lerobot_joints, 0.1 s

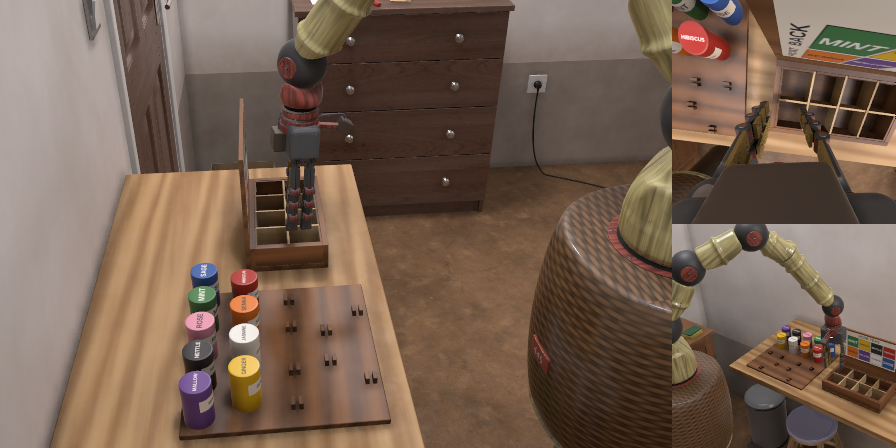R joints 38 32 28 85 7 33 -52, 529 -372 113, 7 3 -100, 13 -99 -2, 47. Torso joints 355. Base. Camera 623 752 809, -12 -83 -54, -99 15 0
{"j1.pos": 38.4, "j2.pos": 31.9, "j3.pos": 27.6, "j4.pos": 85.0, "j5.pos": 6.9, "j6.pos": 33.2, "j7.pos": -51.8, "grip.pos": 35, "t1.pos": 355.4, "forward.pos": 0.0, "left.pos": 0.0, "turn_left.pos": 0.0}

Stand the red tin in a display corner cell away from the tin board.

{"j1.pos": 36.5, "j2.pos": 29.1, "j3.pos": 29.0, "j4.pos": 86.8, "j5.pos": 15.1, "j6.pos": 32.3, "j7.pos": -65.3, "grip.pos": 39, "t1.pos": 355.3, "forward.pos": 0.0, "left.pos": -0.1, "turn_left.pos": 0.0}
